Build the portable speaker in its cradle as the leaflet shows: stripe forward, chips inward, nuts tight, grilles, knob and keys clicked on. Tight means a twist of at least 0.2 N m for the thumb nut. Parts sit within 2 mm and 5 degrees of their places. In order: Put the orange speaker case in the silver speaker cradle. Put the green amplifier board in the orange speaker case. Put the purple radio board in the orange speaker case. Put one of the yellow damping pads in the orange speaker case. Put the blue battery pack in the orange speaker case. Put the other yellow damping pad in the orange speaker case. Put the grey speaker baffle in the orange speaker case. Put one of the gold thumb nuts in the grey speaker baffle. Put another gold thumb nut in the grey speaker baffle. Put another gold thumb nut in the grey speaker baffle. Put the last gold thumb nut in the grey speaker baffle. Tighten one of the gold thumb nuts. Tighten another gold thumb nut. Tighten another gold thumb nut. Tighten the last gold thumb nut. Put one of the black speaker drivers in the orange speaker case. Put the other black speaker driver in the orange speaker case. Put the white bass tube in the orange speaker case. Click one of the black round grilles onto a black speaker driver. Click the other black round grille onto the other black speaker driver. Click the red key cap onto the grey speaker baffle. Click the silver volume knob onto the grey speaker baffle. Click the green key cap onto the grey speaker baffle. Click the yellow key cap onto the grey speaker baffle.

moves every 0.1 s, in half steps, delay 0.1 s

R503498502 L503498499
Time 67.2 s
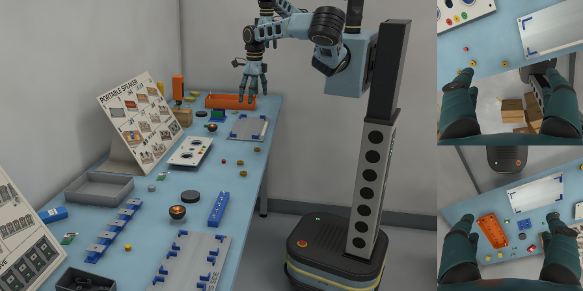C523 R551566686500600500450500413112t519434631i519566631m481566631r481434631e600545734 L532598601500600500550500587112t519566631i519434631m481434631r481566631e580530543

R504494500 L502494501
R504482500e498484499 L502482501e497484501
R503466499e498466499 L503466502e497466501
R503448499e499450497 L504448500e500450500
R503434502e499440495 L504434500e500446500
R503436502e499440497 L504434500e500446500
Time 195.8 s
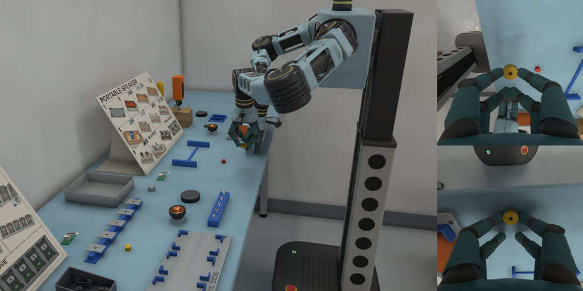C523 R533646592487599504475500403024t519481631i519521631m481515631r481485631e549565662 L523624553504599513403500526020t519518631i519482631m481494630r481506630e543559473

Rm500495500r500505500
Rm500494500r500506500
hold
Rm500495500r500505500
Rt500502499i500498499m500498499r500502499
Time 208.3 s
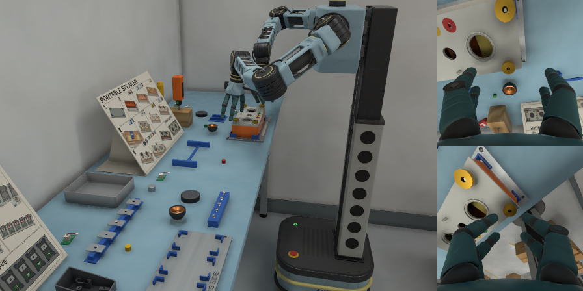C523 R552623676508599488582500557037t519474631i519527631m481526632r481474632e575541748 L514624631488599505461500408112t519565632i519436632m481436632r481563632e542575555

hold
Rt500494502i500505501m500506501r500494501
Rt500482503i500518503m500519503r500481503
Rt500472502i500531501m500532501r500468501
Rt500467499i500534499m500534499r500466499
Rt500476497i500525497m500525497r500475497
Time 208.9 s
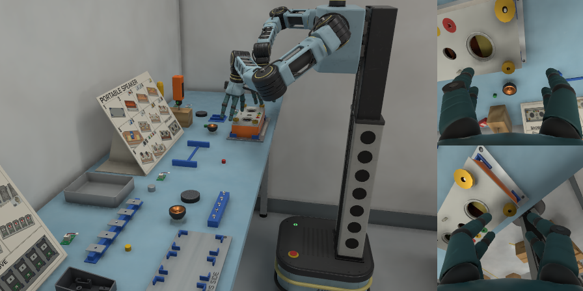C523 R552623676508599488582500557067t519458634i519541634m481541634r481459634e575541748 L514624631488599505461500408112t519565631i519434631m481434631r481566631e542575555

Rt500487497
hold
hold
Rt500506500i500495500m500495500r500505500 Lt500495500i500506500m500506500r500494500
Rt500512500i500488500m500489500r500511500 Lt500489500i500512500m500512500r500488500
Rt500512500m500489500 Lt500489500i500512500r500488500
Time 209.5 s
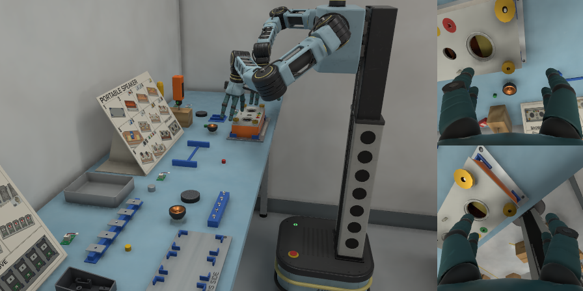C523 R552623676508599488582500557112t519435631i519564631m481565632r481435632e575541748 L514624631488599505461500408112t519565631i519435631m481435631r481565631e542575555

Rt500511499i500489499m500490499r500510499 Lt500490500i500511500m500511500r500489500
Rt500511499i500489499m500490499r500510499 Lt500490500i500511500m500511500r500489500
Rt500512494i500489496m500490499r500510499 Lt500489498i500511497m500511498r500489496
Rt500514487i500488489m500489492r500511493 Lt500490493i500511492m500511493r500489491
Rt500517483i500483483m500487487r500513487 Lt500488486i500513486m500512487r500486485
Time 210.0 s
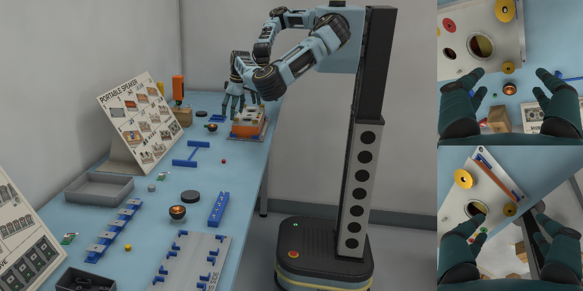C523 R552623676508599488582500557076t519455630i519547630m481548631r481451631e575541748 L514624631488599505461500408078t519547631i519453631m481453631r481547631e542575555

Rt500514486i500485484m500483483r500517483 Lt500485483i500516483m500516483r500485484
Rt500510490i500488487m500486485r500514485 Lt500487486i500513486m500513485r500487487
Rt500503496i500495495m500490489r500510489 Lt500491491i500510490m500510489r500491491
Rt500502498i500497497m500496496r500504496 Lt500499500i500501500m500500499r500498499
Ri500498498m500498497r500502497 Lt500497499i500505498m500505498r500495498
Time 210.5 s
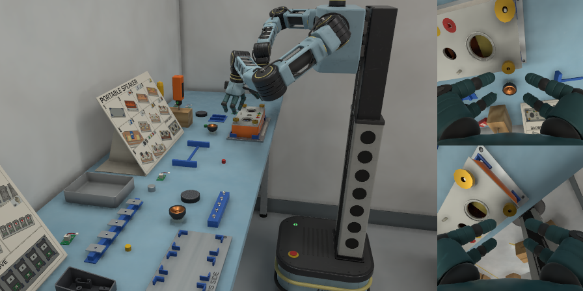C523 R552623676508599488582500557037t519474611i519527612m481528613r481472613e575541748 L514624631488599505461500408039t519527612i519472613m481472613r481528612e542575555

Ri500498499m500499500r500501500 Lt500500499i500500499m500501500r500500499
Rt500503498i500495498m500496498r500504498 Lt500497497i500504497m500505497r500496498
Rt500500499i500499500m500499500r500501500 Lt500497498i500505497m500505497r500496498
Rt500502499i500496498m500496498r500504498 Lt500500499i500500499m500499500r500500499
Rt500498501i500502500m500501500r500499500 Lt500498498i500502498m500502498r500497497
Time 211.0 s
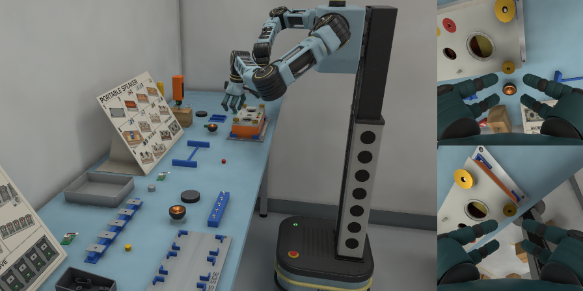C523 R552623676508599488582500557032t519476609i519524610m481524610r481475610e575541748 L514624631488599505461500408031t519524610i519477610m481477610r481523610e542575555

Rr500499500 Lt500501500i500497500m500498500r500502500
Rm500502500 Lr500502500
Ri500501500r500499500 Lm500498500
hold
R502502501500498500500 L500502500500494500500
R503514502500484500500 L496522500500474500500
R505528503500468500500 L492544502499452502500
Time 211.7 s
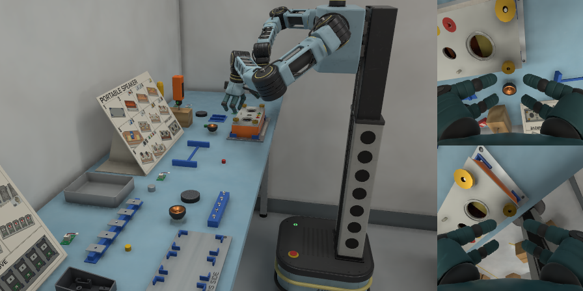C523 R552623676508599488582500557035t519474610i519525610m481525610r481475610e575541748 L514624631488599505463500407034t519525610i519475610m481475610r481525610e542575555

R507540504502456501500 L493556500501452503500
R507546504501452503500 L495556501501464503500
R508544502499462502500 L498538499502480501500
R506538501 L501522498
R504524500500490500500 Le497498501
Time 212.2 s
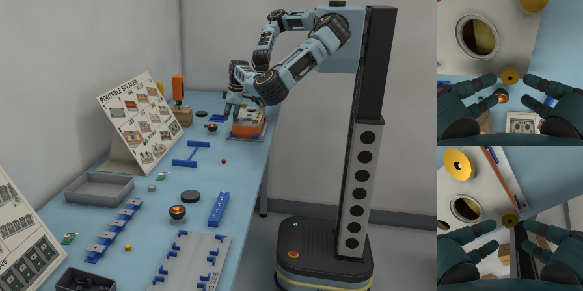C523 R553632677511599491564500577035t519474610i519525610m481525610r481475610e572544746 L512634631486599502487500401034t519525610i519475610m481475610r481525610e544579558

Re492500493
hold
hold
L503498499
hold
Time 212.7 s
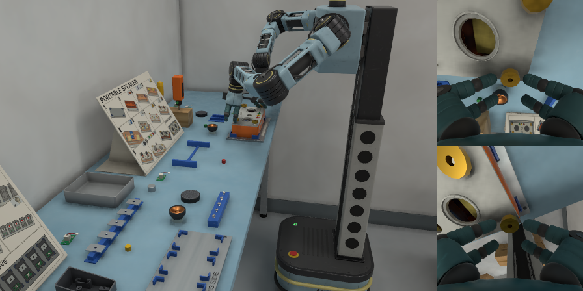C523 R553634677511599491562500579035t519474610i519525610m481525610r481475610e572545745 L512634631486599502488501401034t519525610i519475610m481475610r481525610e544579558

Rt500504499i500496499m500496499r500503499 Lt500496499i500504499m500504499r500496499
hold
Ri500496499m500496499r500503499 Lt500496499i500504499r500495499
Rt500505500i500495500m500495500r500506500 Lt500495500i500505500m500505500r500495500
Rt500505500i500495500m500495500r500505500 Lt500495500i500505500m500505500r500495500
Rt500505500i500495500m500495500r500505500 Lt500495500i500505500m500505500r500495500
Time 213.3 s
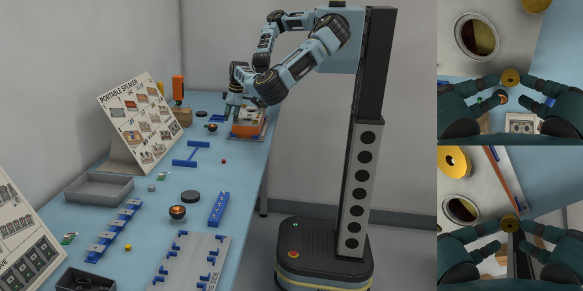C523 R553634677511599491562500579024t519480609i519520609m481520609r481479609e571545745 L512634631486599502488501401023t519519609i519480609m481480609r481520609e544579558

Rt500500499i500501500m500495500r500505500 Lt500501500i500501500m500505500r500495500
R503500499t500499499m500495500r500505499 Lm500505500r500495500
Ri500501499m500495500r500505499 Lm500505500r500495501
Rm500495500r500505500 Lm500505500r500495501
Rm500495500r500505500 Lm500505500r500495500
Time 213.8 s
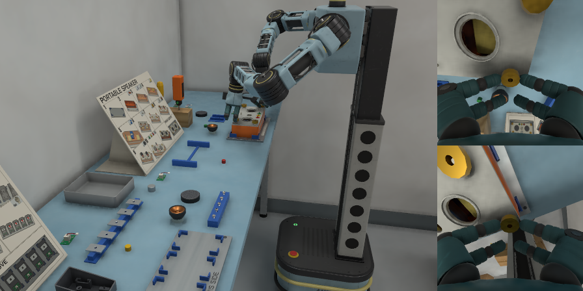C523 R553634677511599491562500579024t519480609i519520609m481513609r481486609e571545745 L512634632486599502488501401022t519520609i519481609m481487609r481513609e544579558

Rm500495500r500505500 Lm500505500r500495500
Rm500495500r500505500 Lm500505500r500495500
Rm500495500r500505500 Lm500505500r500495500
Rm500496500r500505500 Lt500498499i500503498m500502498r500498498
Rt500502499i500496499m500498498r500502498 Lt500495497i500508496m500505495r500495495
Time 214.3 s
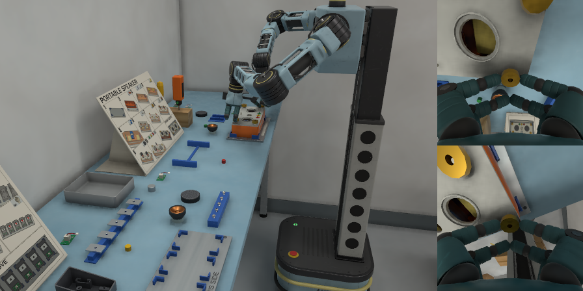C523 R553634677511599491562500579024t519480609i519520609m481506609r481493609e571545745 L512634632486599502488501401022t519520609i519481609m481493610r481506610e544579558

Rt500504498i500493497m500496496r500504496 Lt500492495i500512493m500508492r500492492
Ri500495497r500503496 Lm500509492r500491492
Ri500495498r500504497 Lt500493496i500512493m500509494
Rt500504498 Li500511493
Rm500496497
Ri500495497r500504497
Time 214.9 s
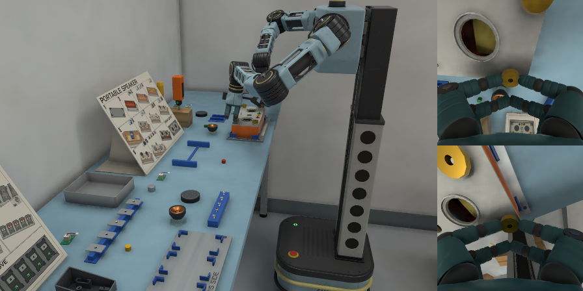C523 R553634677511599491562500579021t519481608i519518608m481506608r481494608e571545745 L512634632486599502488501401018t519518608i519483609m481495607r481505607e544579558

Ri500494497m500495497
Rt500504498r500505497
hold
R498498496500526500500 L502498504500526500500
R492498490500572500500t500505498i500493496m500495496 L507498511500572500500
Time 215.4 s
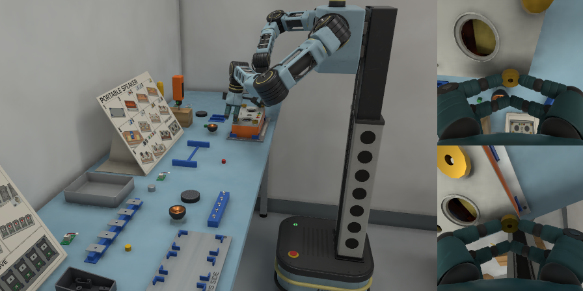C523 R553634677511599491562500579020t519482608i519518609m481505608r481494608e571545745 L512634632486599502488501401018t519518608i519483609m481495607r481505607e544579558

R486500489502616501500m500494496r500506496 L510498518500614500500
R481500489502642501500t500505497i500491495m500493495r500507495 L516498519500642500500
R479500492501652503500t500506496i500490494m500492494r500508494 L520498517500652500500
R478500498499656502500i500489493m500491493r500509493e515520509 L524498514500656500500
R477498503499658502500t500506496 L527498509500656500500
